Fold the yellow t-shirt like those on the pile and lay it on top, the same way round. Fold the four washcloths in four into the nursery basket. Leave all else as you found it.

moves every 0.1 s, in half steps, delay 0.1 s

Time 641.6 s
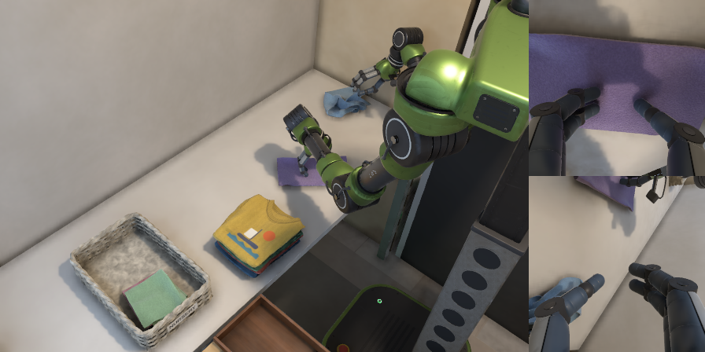C546 R588761609423562486443422473030t500476646i512523647m488522647e644748536 L548803549498600500600502506041t500530646i512472647m488471647e565741469

L501506498
Li500499500
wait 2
Lt500499500i500501500m500501500
hold
Lt500497499i500502499m500503499
Lt500491498i500507499m500507499
Lt500485496i500511498m500512498
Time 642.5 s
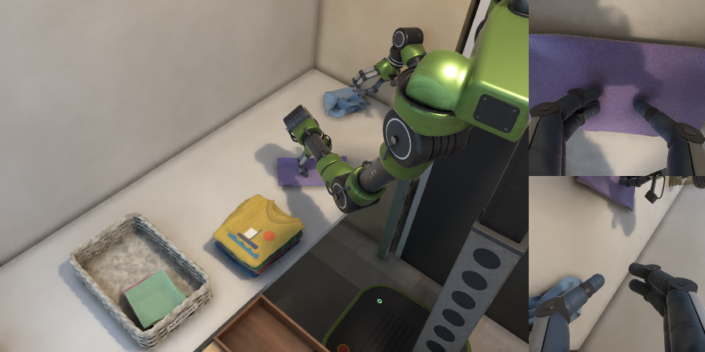C546 R588761609422562486443422473030t500476646i512523647m488522647e644748536 L548804550498600500600502506038t500528645i512473646m488473646e565741469

Lt500486496i500511498m500511497
Lt500489497i500510498m500510498
Lt500496500i500505499m500505499
Lt500500501i500502500m500502500
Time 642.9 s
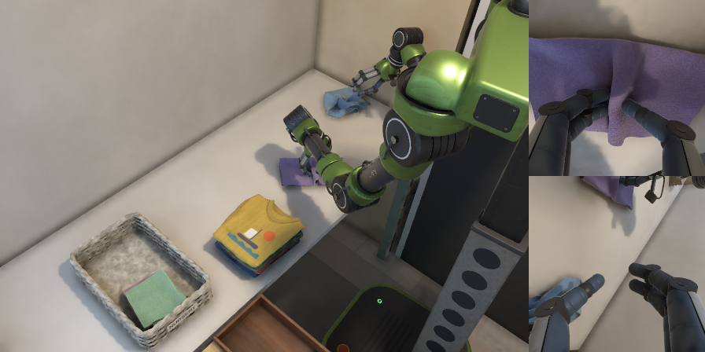C546 R588761609422562486443422473030t500476646i512523647m488522647e644748536 L548804550498600500600502506013t500514641i512484644m488484644e565741469

Lt500505502i500497501m500497501
Lt500509503i500494502m500494502
Lt500510503i500493502m500493502
Lt500509503i500493502m500493502
Lt500507502m500494502
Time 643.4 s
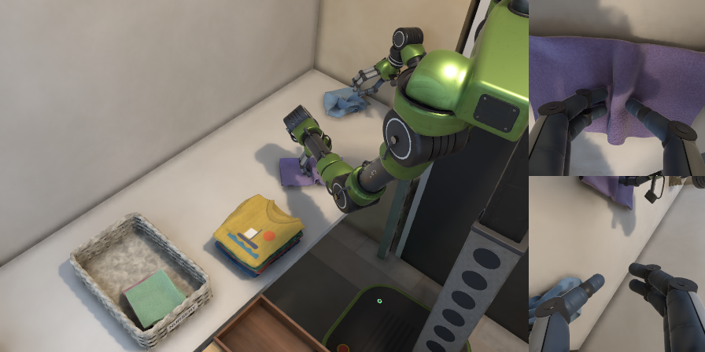C546 R588761609422562486443422473030t500476646i512523647m488522647e644748536 L548804550498600500600502506023t500520644i512480646m488480645e565741469

Lt500504502m500497502
Lt500498500i500501500m500501500
Lt500493498i500504499m500505499
Lt500490497i500507499m500507498
Lt500488496i500510498m500509497
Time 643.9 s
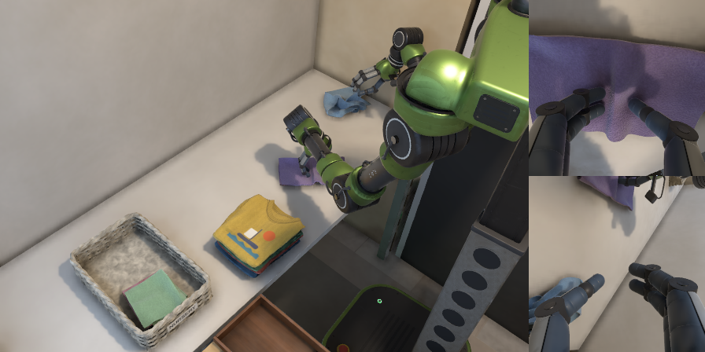C546 R588761609422562486443422473030t500476646i512523647m488522647e644748536 L548804550498600500600502506025t500521645i512479646m488479646e565741469

Lm500508498
Lt500493498i500507498m500507498
Lt500497500i500504499m500504500
Lt500497500m500504500
Lm500503500
Lt500494498i500506499m500505499
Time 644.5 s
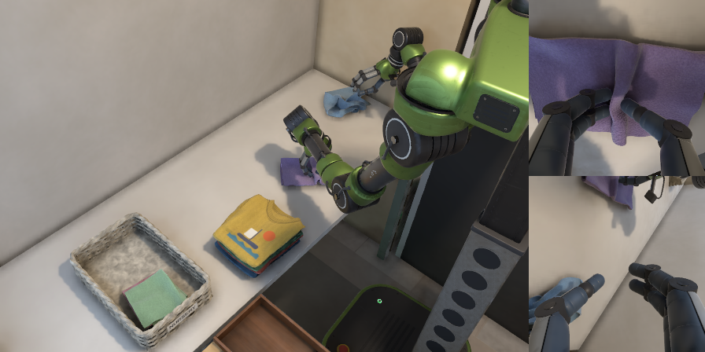C546 R588761609422562486443422473030t500476646i512523647m488522647e644748536 L548804550498600500600502506009t500513643i512486645m488487645e565741469

Lt500495498
Lt500490496i500509497m500508497
hold
Lt500485494i500512496m500511496
Lm500511496
Lt500480489i500517493m500516493
Lm500515494
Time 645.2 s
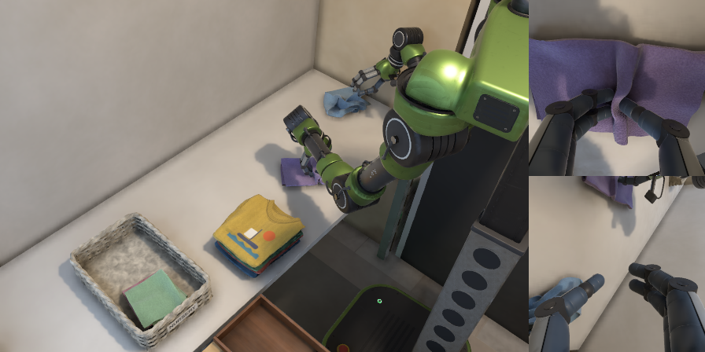C546 R588761609422562486443422473030t500476646i512523647m488522647e644748536 L548804550498600500600502506004t500511643i512489644m488490644e565741469

Lt500477487i500519492m500518492
Lt500476486i500518492m500519492
hold
Li500518492m500519491
Lt500475486
hold
hold
Lt500475485
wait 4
L501498498
L500494497500500503500
L498486499499502504500
L497478498499502509500
